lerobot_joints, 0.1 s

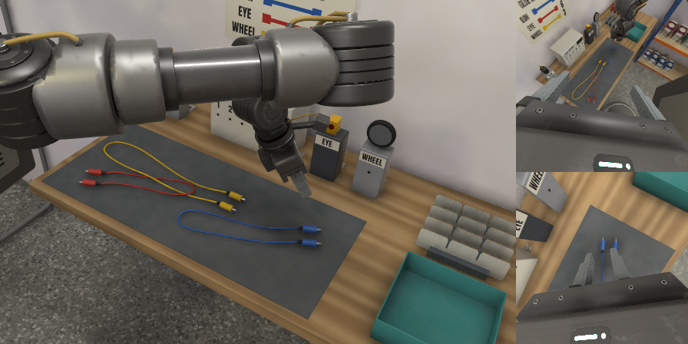R joints 102 61 -124 121 -79 -32 27, 449 -498 993, 26 -38 -89, -83 -56 0, 30. L joints 124 27 -61 143 -65 8 -28, 335 5 1368, 30 -69 -66, -95 -30 -12, 110. Torso joints 835. Base. Camera -284 -674 1618, 73 27 -63, 39 -92 6
{"right_j1.pos": 102.1, "right_j2.pos": 61.0, "right_j3.pos": -123.8, "right_j4.pos": 121.0, "right_j5.pos": -79.0, "right_j6.pos": -31.8, "right_j7.pos": 27.3, "right_grip.pos": 27, "left_j1.pos": 124.1, "left_j2.pos": 27.0, "left_j3.pos": -61.3, "left_j4.pos": 142.5, "left_j5.pos": -65.0, "left_j6.pos": 8.1, "left_j7.pos": -27.9, "left_grip.pos": 100, "t1.pos": 835.3, "forward.pos": 0.0, "left.pos": 0.0, "turn_left.pos": 0.0}

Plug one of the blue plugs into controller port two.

{"right_j1.pos": 95.7, "right_j2.pos": 56.9, "right_j3.pos": -124.6, "right_j4.pos": 109.6, "right_j5.pos": -73.2, "right_j6.pos": -26.9, "right_j7.pos": 33.3, "right_grip.pos": 27, "left_j1.pos": 124.3, "left_j2.pos": 27.2, "left_j3.pos": -61.1, "left_j4.pos": 142.3, "left_j5.pos": -65.0, "left_j6.pos": 8.5, "left_j7.pos": -28.1, "left_grip.pos": 100, "t1.pos": 833.1, "forward.pos": -0.1, "left.pos": 0.0, "turn_left.pos": 0.0}
